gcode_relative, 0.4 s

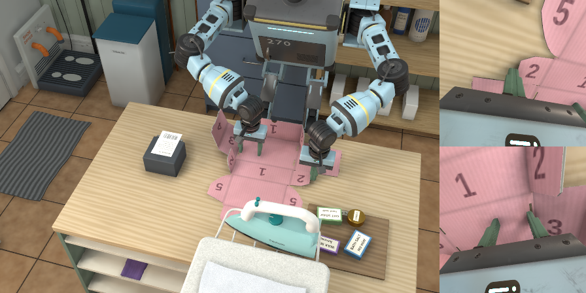R 548 -60 15, 1 0 -100, 0 -100 0, 58. L 616 180 18, 0 -4 -100, 1 -100 4, 0. Base. Camera 1757 226 1363, -65 -22 -73, -28 96 -4

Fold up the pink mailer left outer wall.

T2 G91 G1 X-0.1 Y-6.4 Z15.5 A-15.5 B0.4 C-0.2 S0.3
